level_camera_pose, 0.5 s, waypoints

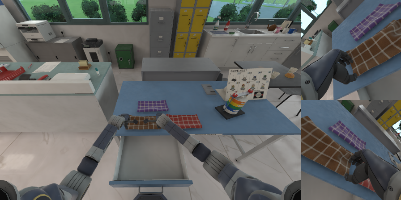R 60 715 474, 0 100 3, 0 -3 100, 40, tips 15 20 124, 21 74 125, 4 75 125, -13 75 122, -28 78 110. L -175 716 471, 0 100 4, 0 4 -100, 40, tips 15 -20 124, 21 -74 125, 4 -75 125, -13 -75 121, -27 -77 109. Base. Head 0 44. Camera 1562, 0 70 72, 100 0 0
R515679368500600503500497600040t500500500i500500500m500500500r500500500l500500500 L456679368500600504500504400040t500500500i500500500m500500500r500500500l500500500 B500500500 E500500

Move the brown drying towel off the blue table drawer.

R515683369500600504500496600040t500499500 L456683368500600504500504400040t500501500i500499500
